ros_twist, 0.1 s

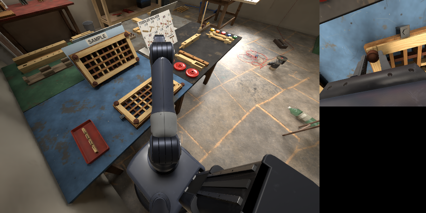R 514 -443 72, 0 0 -100, -100 -3 0, 33. Base. Head -46 56. Camera -9 100 664, 39 -41 -83, -72 -69 0

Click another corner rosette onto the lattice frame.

twist: {linear: {x: 0.000, y: 0.001, z: -0.017}, angular: {x: 0.00, y: 0.00, z: 0.00}}
gripper: {position: 0.020}
cmd_vel: {linear: {x: 0.000, y: 0.000}, angular: {z: 0.00}}
head: {pan: 0.00, tilt: 0.00}
